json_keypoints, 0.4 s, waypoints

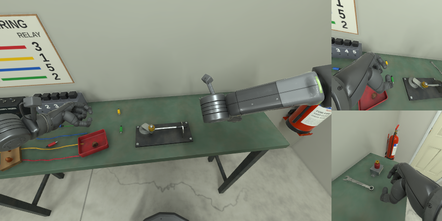R 494 -214 977, 49 1 -87, 23 -97 11, 18, tips 17 23 107, 17 69 108, 7 43 74, -10 40 66, -21 39 60. L 430 287 1002, 26 -72 -64, -94 -35 0, 11, tips 18 -29 106, 17 -66 108, 6 -44 74, -10 -41 66, -21 -39 59. Head 2 45. Camera 85 4 1406, 69 2 -72, 3 -100 0
{"right": {"points": [435.1, -215.5, 1081.9, 489.9, -195.4, 975.3, 498.5, -232.2, 979.5], "thumb": [16.6, 23.5, 106.9], "index": [17.1, 69.4, 108.1], "middle": [6.6, 43.4, 74.3], "ring": [-10.1, 40.2, 66.1], "little": [-21.1, 39.2, 59.7]}, "left": {"points": [398.4, 373.4, 1079.4, 415.4, 281.6, 1002.4, 444.7, 292.4, 1002.4], "thumb": [17.8, -28.5, 106.0], "index": [17.3, -65.7, 108.2], "middle": [6.2, -43.8, 74.3], "ring": [-9.8, -40.6, 65.6], "little": [-21.1, -39.3, 59.1]}, "head": [0.031, 0.779]}

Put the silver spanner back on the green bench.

{"done": true}
